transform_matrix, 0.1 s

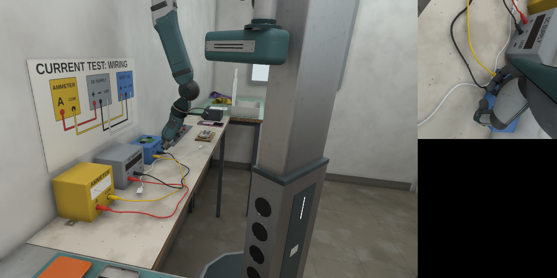R 323 190 64, 51 -32 -80, -16 87 -46, 11, tips 18 28 106, 17 65 108, 7 43 74. Base. Camera -465 681 412, 71 -62 -33, -65 -76 4
matrix: -0.843 -0.163 0.512 0.323 -0.364 0.874 -0.322 0.190 -0.395 -0.458 -0.797 0.064; gripper: 0.011; thumb: 0.018 0.028 0.106; index: 0.017 0.065 0.108; middle: 0.007 0.043 0.074
base: 0.000 0.000 0.000

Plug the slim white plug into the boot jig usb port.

matrix: -0.890 -0.014 0.456 0.332 -0.197 0.913 -0.357 0.169 -0.412 -0.408 -0.815 0.062; index: 0.018 0.065 0.107; middle: 0.007 0.043 0.073
